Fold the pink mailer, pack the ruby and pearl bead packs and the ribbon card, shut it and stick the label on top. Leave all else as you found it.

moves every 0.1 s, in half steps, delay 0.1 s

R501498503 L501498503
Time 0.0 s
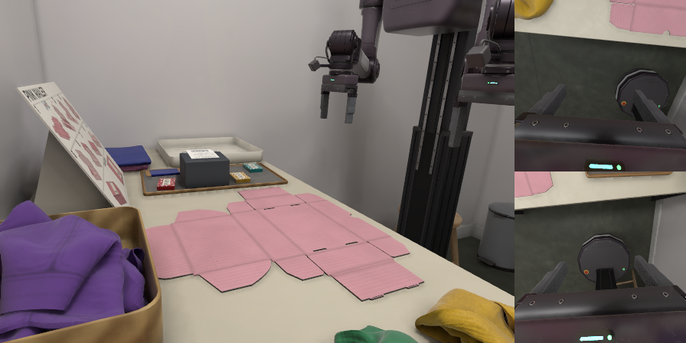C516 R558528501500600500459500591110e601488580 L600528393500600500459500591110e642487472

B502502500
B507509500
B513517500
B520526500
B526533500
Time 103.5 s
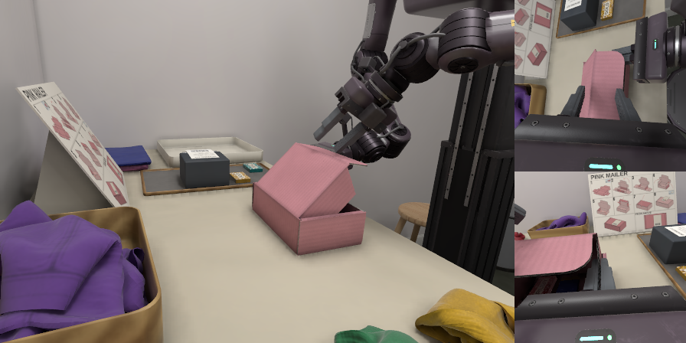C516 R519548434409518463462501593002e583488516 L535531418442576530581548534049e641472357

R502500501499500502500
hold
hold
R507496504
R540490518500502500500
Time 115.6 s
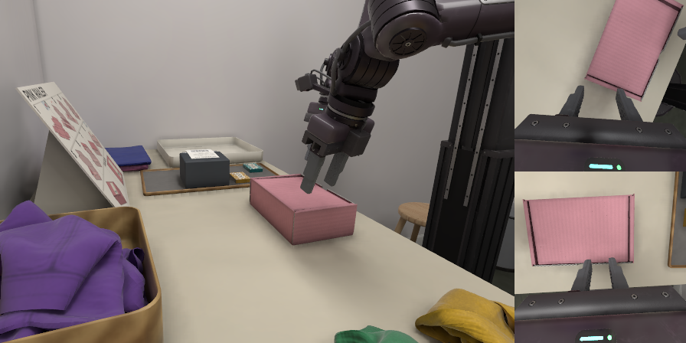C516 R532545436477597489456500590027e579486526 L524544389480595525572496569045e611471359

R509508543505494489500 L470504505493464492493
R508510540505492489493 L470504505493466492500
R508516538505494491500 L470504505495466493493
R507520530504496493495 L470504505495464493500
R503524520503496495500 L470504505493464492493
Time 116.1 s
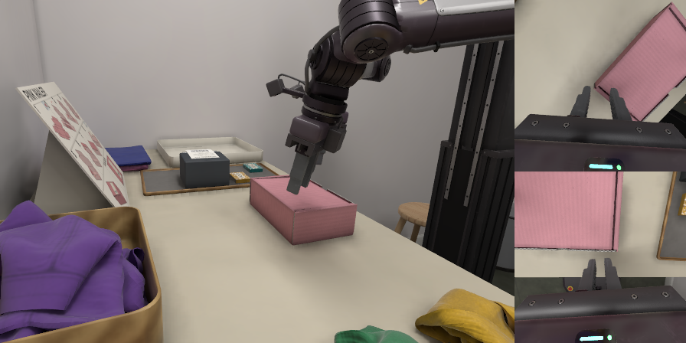C516 R534548445486599492451500587008e589486526 L517546390481597515547496588031e605472364

R502526510502498496497 L469502504492466494500
R498526504 L469502504494466495493
R499528502 L471508503495466493500
R500528500 L480528503495472493493
R500526500 L491548504496482495500
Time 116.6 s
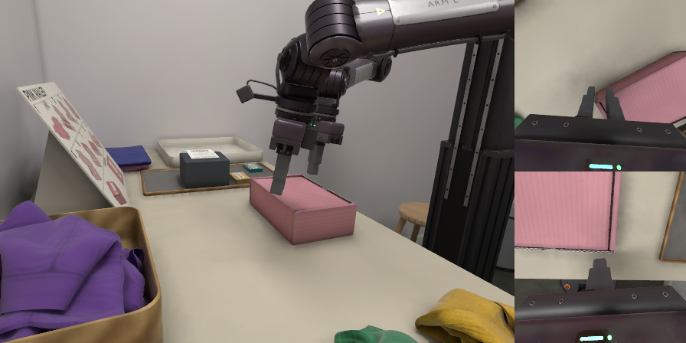C516 R534556447488599493450500587000e590486525 L508548391485599503516499599011e595471372

R498526499 L500562504498492499496
R500524500 L505562503
R501514498 L507538499499500502497
hold
hold
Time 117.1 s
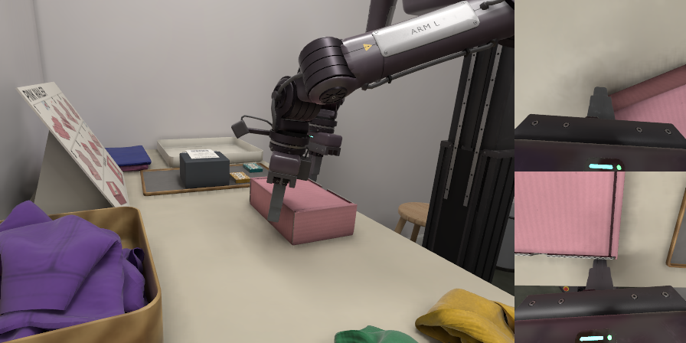C516 R533562447488599493450500587000e587486525 L508562392486599501510500599000e592471377

hold
hold
R502500501
hold
L504498502
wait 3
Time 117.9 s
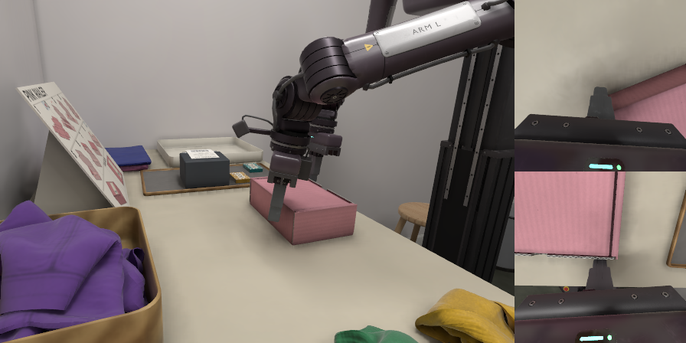C516 R533562447488599493450500587000e587486525 L508562392486599501510500599000e592472377

R494500499 L511498501
R483500498500498500500 L521498502500498500500
R473498500500492500500e484502487 L531498496500494500500
R466498505499490502500 L537498490500490500500
R460498508499488502500 L543500491500488500500
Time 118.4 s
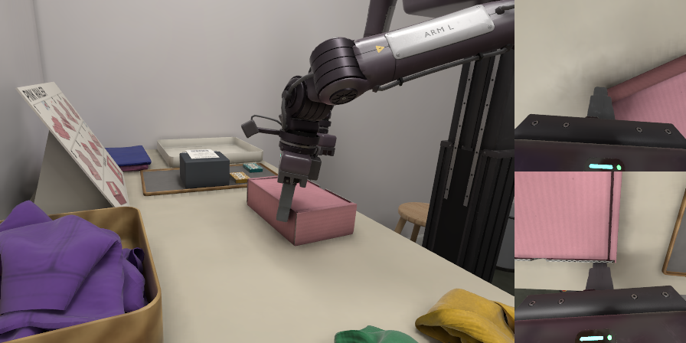C516 R528562447488599492446500584000e585487523 L514561391486599500506501600000e598474374

R459500506500486500500 L547500495500486500500
R458498503500486500500 L550500499500486500500
R457498500500486500500 L549500501500486500500
R458498494500486500500 L551500506500486500500
R458498490500488500500 L549500509500486500500
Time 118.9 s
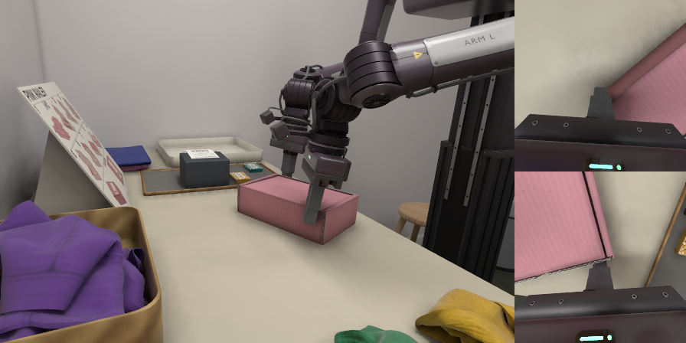C516 R516562448490599491435500576000e579487517 L527562390486599498493501600000e612478371

R459498488499488502500 L546500515500486500500
R461498484499486502500 L545500521500488500500e533506497
R463498481500486500500 L544500525500488500500
R464498479500486500500 L541500525500486500500
R469498477500488500500 L536500525500488500500
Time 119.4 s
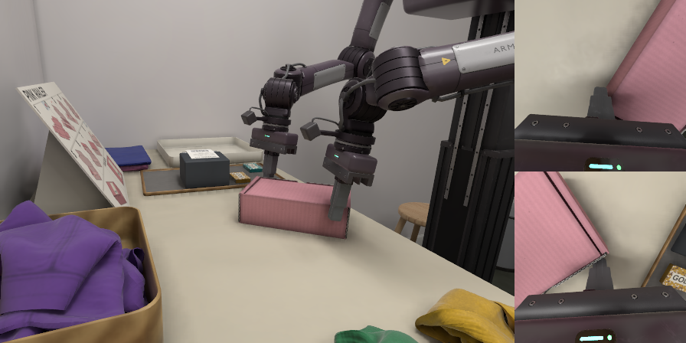C516 R504562443491599490426500567000e570486510 L538562395486599497480501598000e623480370

R477498479500490500500 L530500524500490500500
R485498486 L519498521500492500500
R489500490499496502500 L511498514
L507500508
hold
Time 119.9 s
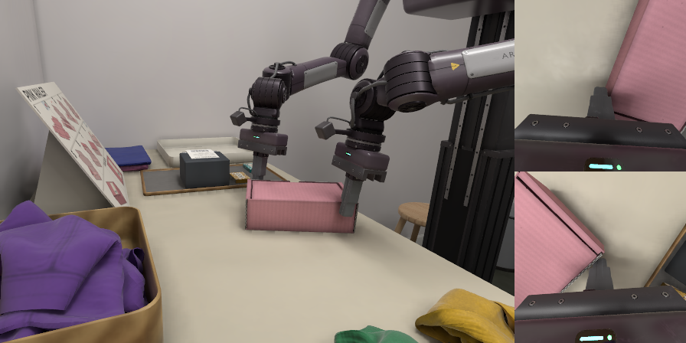C516 R500562439491599489422500563000e565485506 L543562400487599496474501597000e627481372

R502498501 L502498501
hold
hold
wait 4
R496452507500500500526 L506456496502498501526
R491408513500498500500 L511414492502500501500
